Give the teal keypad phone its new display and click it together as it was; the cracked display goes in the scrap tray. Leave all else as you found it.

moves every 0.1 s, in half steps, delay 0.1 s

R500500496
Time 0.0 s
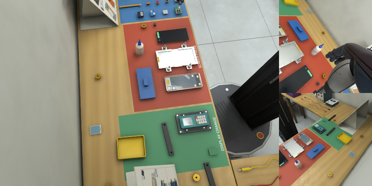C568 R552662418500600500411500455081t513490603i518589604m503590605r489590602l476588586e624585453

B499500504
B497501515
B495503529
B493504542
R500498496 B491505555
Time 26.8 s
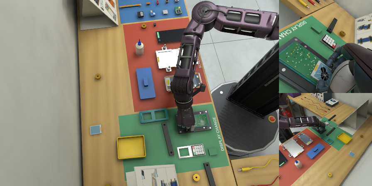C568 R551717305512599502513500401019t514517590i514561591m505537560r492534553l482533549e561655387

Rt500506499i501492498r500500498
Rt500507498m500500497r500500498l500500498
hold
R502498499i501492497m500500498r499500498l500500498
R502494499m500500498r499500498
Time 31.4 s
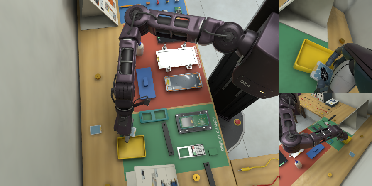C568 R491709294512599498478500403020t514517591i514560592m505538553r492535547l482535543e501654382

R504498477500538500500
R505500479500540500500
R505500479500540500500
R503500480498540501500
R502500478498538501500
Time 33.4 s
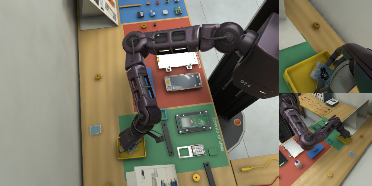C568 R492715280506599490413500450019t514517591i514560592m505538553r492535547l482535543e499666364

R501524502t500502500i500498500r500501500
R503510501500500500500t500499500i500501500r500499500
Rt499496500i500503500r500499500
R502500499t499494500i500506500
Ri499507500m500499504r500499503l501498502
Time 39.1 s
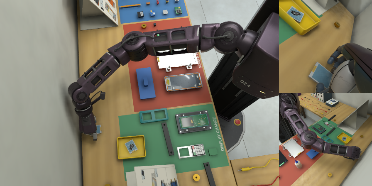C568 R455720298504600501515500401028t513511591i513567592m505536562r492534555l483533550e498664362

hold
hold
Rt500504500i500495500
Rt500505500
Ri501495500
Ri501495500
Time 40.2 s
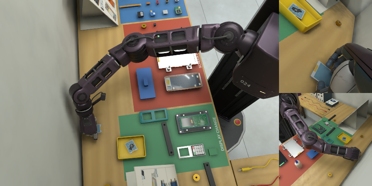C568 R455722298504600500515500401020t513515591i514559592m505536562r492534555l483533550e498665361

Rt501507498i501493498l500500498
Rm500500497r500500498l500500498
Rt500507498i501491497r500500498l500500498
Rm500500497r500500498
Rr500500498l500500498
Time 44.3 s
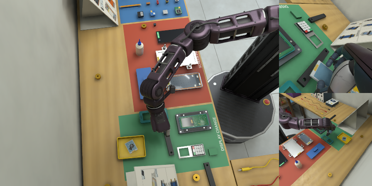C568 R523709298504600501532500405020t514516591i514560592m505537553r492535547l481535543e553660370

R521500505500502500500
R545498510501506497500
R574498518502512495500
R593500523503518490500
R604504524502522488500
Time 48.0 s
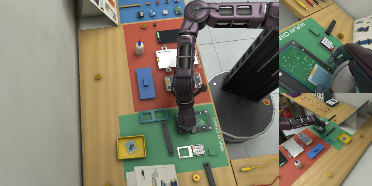C568 R551715304510599501514499401031t513510591i513569592m505537562r492534555l482533550e554656388

R519494400502500493500
R521502395502500493500e506528401
R519510411e510520416
R514518438e511518440
R509520468500502500500
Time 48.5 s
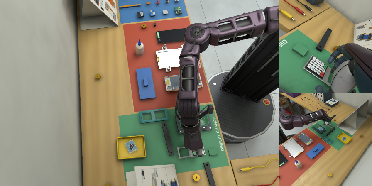C568 R555713281515599503514500401033t513508592i513571593m505537562r492534555l482533550e554664367

hold
hold
R503500501
hold
R502502499
R502510499
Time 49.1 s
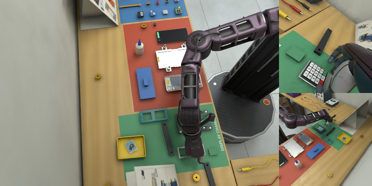C568 R556716277516599502513500401033t513508592i513571593m505537562r492534555l482533550e556666363

R500520500
R502526499
R502524499
R503514501
R501506502
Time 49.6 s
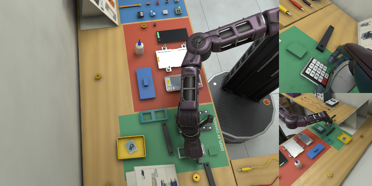C568 R556720276516599502513500401033t513508592i513571593m505537562r492534555l482533550e556668362

hold
Rt500504499i500495499
Rt500505499
hold
Rt501506499i501495499
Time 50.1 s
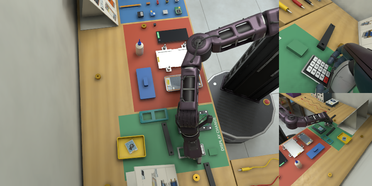C568 R556722276516599502513500401028t513511591i513567592m505537562r492534555l482533550e556668362

Ri501495500
Rt500500499i500499500
Rt500503499i500496498m500500499r500500499l500500499
Rm500500498r500500498l500500498
Rt500504500m500500497
Rt500505499i501495499r500500498l500500498
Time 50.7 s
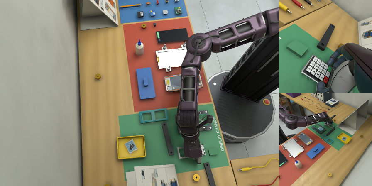C568 R556722276516599502513500401025t513513590i513564591m505537561r492534555l482533549e556668362

Rt500506499i501494499m500500497r500500498
Ri501493499r500500498l501501498
hold
Rt500508499i501491498m500500498r500501498l500501498
R503498501
R503496501t500510498i501490497m500500498r500501498l500500498
R503492501t501511497i502489496m500500498r500501498l500501498
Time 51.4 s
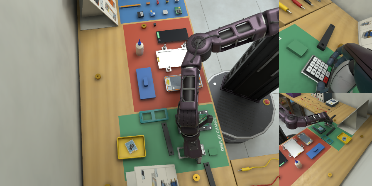C568 R556722276516599502513500401025t513514591i513564592m505537556r492534550l482534545e556668362

R502488499
R503478503
R504468511i501488496m500501499r499501499
R507460529
R512462551
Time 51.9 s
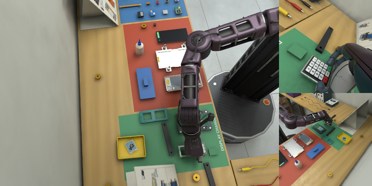C568 R556717278515599502513500401025t514514591i513564592m505538554r491536548l482535543e556666364

R513472572
R515484582
R517492586
R517498586
R515504576
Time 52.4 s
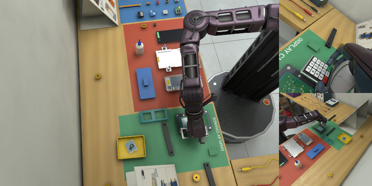C568 R559712294515599502513500401025t514514591i513564592m505538553r491536548l482535543e553660381

R513508559
R509506535
R506502515
hold
R502500499
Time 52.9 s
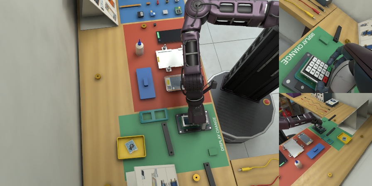C568 R561713306515599502513500401025t514514591i513564592m505538553r491536548l482535543e554654392

hold
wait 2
R500504500501498491500t499511496i502488496m500500499r500500499
R500510500500496485500
R498512501501496487500
R500510500
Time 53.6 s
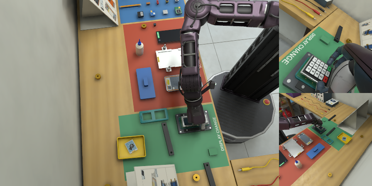C568 R561714306519598503514500401025t514514591i513565592m505538553r491536547l482535543e554655391

R502508499
R502506499t499508498i501490497
R502504499t500503499i501497499
Rt500499500i500501500
Rt499497500i500504500
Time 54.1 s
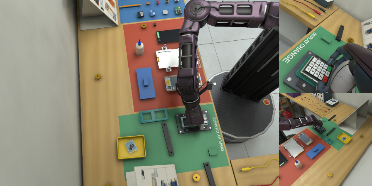C568 R561716306523597503515500401025t513514591i513565592m505538552r491536547l482535543e554656390

Rt499496500
Rt499497500
Rm500499502r500500501l500500501
Rm500500505r500499504l500498504
Rm500500506r500499503l500499503
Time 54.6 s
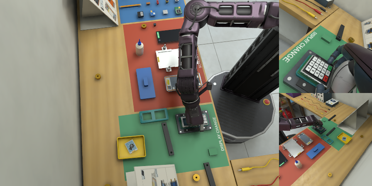C568 R561716306523597504515500401030t513510591i513569592m505538553r491536547l482535543e554656390

Rm500500505r500499505l501499504
Rm500499504r500499504l501499503
Rm500499504r500499504
Rr500500502
Rl500500501
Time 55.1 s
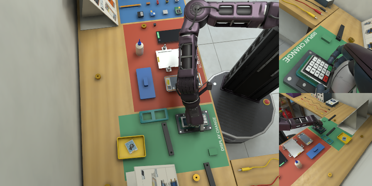C568 R561716306523597504515500401030t513510591i513569592m505537561r491534554l482533549e554656390

Rt500498501i499502501l500500501
hold
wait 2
R502498499500502504500
R504498500499506513500
R506498500498506516500t501505499i501496499
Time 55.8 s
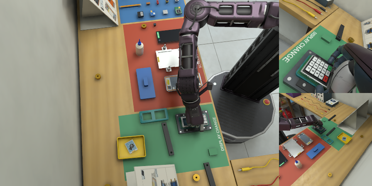C568 R561716306521598503515500401033t513508592i512570593m505536562r491534555l482533550e554656391

hold
R502498499i501496499
Rt500505499i500495499
Ri500495500
Rt500499500i500499500
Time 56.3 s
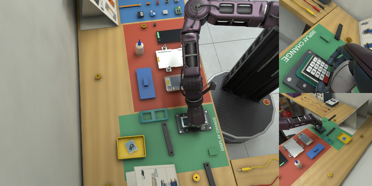C568 R561716306515599502512500401025t513514591i513565591m505536562r491534555l482533550e554655392

Rt500503499i501496499m500500499
Rm500500498r500500498l500500498
Rt500505499i500495499m500500497
Ri500495499r500500498
Rm500500497r500500498l501501498
Rr500500498
hold
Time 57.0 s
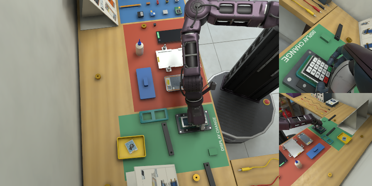C568 R561716306515599502513500401025t513513591i513564591m505536559r491534553l482533547e554655392

hold
hold
R502502499m500500499r500501499l500500499
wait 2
R502500499
R502496499
R502492499
R502488499t500506499i501494498r500500499
R502488499t500507499i501493498m500501499
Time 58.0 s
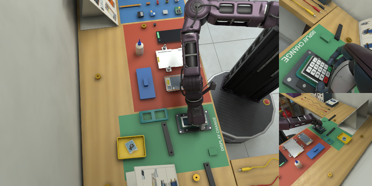C568 R561716306515599502512500401025t513513591i513565592m505536557r492535551l482534545e554655392

R502488499500498500500t500506499m500501498r500501498l500501499
R502490499t500505499i501495499
Rm500500498r500501498l500501499
Rl500500499
hold
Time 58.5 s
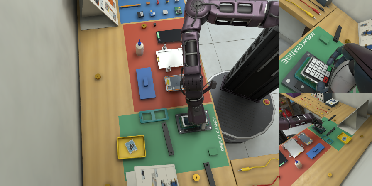C568 R561713306515599502513500401025t513513591i514564592m505537555r492536549l482535544e554654392

hold
R502502499501500491500
R502504499502502482500
R500506500502502478500
R500506500503502480500
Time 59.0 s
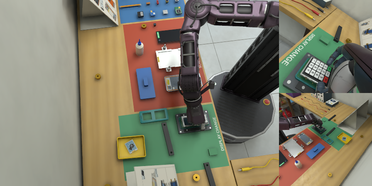C568 R561714306523597503513500401025t513513591i514564592m505537554r492536548l482535544e554655392

R500508500503500486500
R502508499
R502508499
R502506499t500504499i500496499
R502504499t500501500i500499500
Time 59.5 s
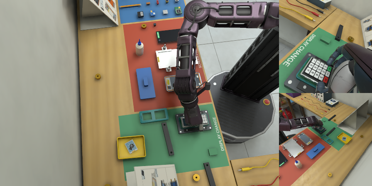C568 R561716306531595504513500401025t513513591i514564592m505537554r492536548l482535544e554657390

Rt500499500i500501500
Rt499497500i500503500
Rt499496500i500504500
hold
Rt500499500m500499503r500499502l500499502
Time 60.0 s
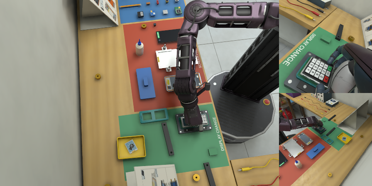C568 R561716306531595504513500401029t513511591i514567592m505537554r492536548l482535544e554657390

Ri499501500m500500505r500498503l501498503
Rm500499506r500499502l501498503
Rm500500505r500498503l501499502
Rr500498503
Rm500500502l500500501
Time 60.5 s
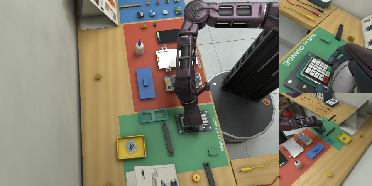C568 R561716306531595504513500401030t512510591i513569592m505536560r492534551l482532547e554657390

Rr500500502l500500502
hold
R503496501
R503490501r500501501l500500501
R496486500500500504500t501505500i501495500r500501501
R484486498497500514500
R480490497497500520500t501505500i501495500
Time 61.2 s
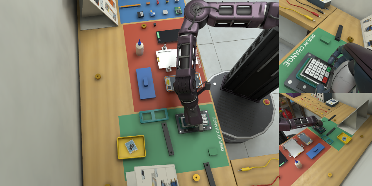C568 R561715306530595504512500401030t512510591i513569592m505536562r492533555l482532549e554656390

R484494498498498522500t500503500i500495500
R490498497498498518500t500502500i500496500
R495500498t500502500
R497504499
R497506499i500499500
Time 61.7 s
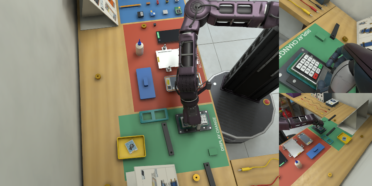C568 R556714306516599502513500401019t513517591i514560592m505536562r492534555l482532550e554655391

R500508500t500501499i500496499l500501500
R502508499t501502500i500499500
R504510500i500501500
R502512499
R502512499
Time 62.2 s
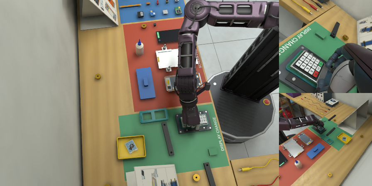C568 R556716306516599502513500401016t514519591i514558591m505536562r492534555l482533550e554656391

R502514499
R502516499t499500500
R502518499
R502518499t499500501
hold
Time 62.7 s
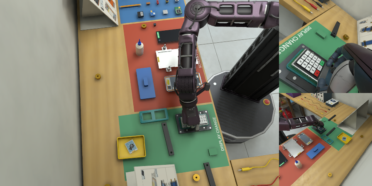C568 R556717306516599502513499401016t515519589i514559590m505536562r492534555l482533550e554656390

R502510499i499501502
R502500499t498500502
R502484499t498499502
R502466499
R504462499
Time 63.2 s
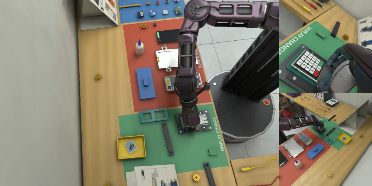C568 R556715306516599502513500401017t513519591i514560592m505536562r492534555l482533550e554656391

R504476499t501500499i500499499
hold
hold
hold
hold
Rt500498504i500503505m500500504
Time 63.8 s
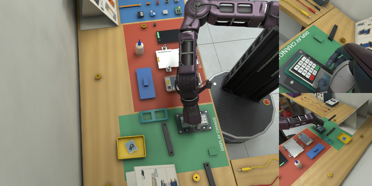C568 R556711306516599502513500401017t514519590i514560591m505536562r492534555l482533550e554654391

Rt501491511i501512512m499502517
Rt501481513i503522512m498520535
Rt501475509i503521507m500547537
Rt500481502i505515501m501544523
Rt498491499m502531507
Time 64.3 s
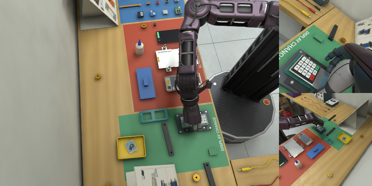C568 R556711306516599502513500401068t515496605i516584605m504567604r492534555l482533550e554654391

Rt498497499i503503499m501515500
hold
hold
Rt500499500
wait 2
R483494505t500506501i500492501m500493500
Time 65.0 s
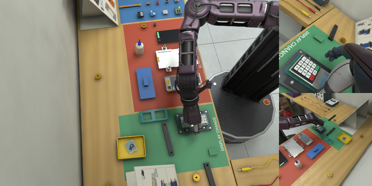C568 R556711306516599502513500401081t513489603i520589604m505590605r492534555l482533550e554654391

R460490507499500503500t500512501i500491501m500488500
R430490513498502507500i500492501m500489500
R410492516499500513500i500495501m500495500
R396496520498500516500t500497500
R394498520498500516500t500501500i500494500m500496499r500500499
